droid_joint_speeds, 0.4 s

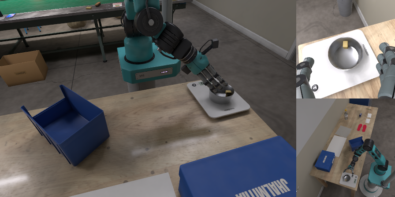R joints 2 30 134 -48 1 19, 401 210 985, 18 73 -66, 97 -24 0, 104, tips 0 -60 121, 19 59 123, 0 59 123, -19 59 123. Camera 869 -121 1360, -74 13 -66, 22 97 -5

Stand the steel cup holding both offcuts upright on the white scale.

[0.03, -0.09, 0.00, 0.04, 0.10, 0.05, 0.01, 0.000, 0.000, 0.000, 0.000, 0.000, 0.000, 0.000, 0.000, 0.000, 0.000, 0.000, 0.000]
